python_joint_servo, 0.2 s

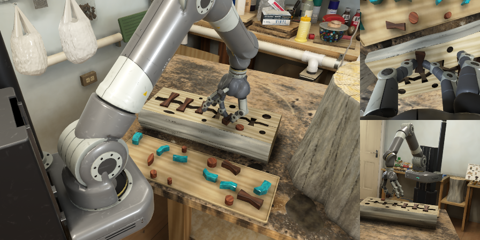R joints -8 37 13 93 -21 60 -99, 615 191 169, -3 6 -100, -25 97 6, 8, tips 0 -17 176, 30 98 175, 0 14 178, -30 97 176. Torso joints 843. Base. Camera -34 -510 794, 43 70 -57, 85 -52 0
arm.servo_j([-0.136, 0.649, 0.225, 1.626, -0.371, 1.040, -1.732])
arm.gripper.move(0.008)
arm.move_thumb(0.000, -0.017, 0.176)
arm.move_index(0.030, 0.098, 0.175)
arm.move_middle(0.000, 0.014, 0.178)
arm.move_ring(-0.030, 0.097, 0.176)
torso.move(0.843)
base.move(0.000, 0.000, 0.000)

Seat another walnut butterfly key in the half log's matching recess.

arm.servo_j([-0.094, 0.756, 0.252, 1.424, -0.444, 1.162, -1.953])
arm.gripper.move(0.000)
arm.move_thumb(0.000, -0.010, 0.172)
arm.move_index(0.030, 0.096, 0.176)
arm.move_middle(0.000, 0.001, 0.172)
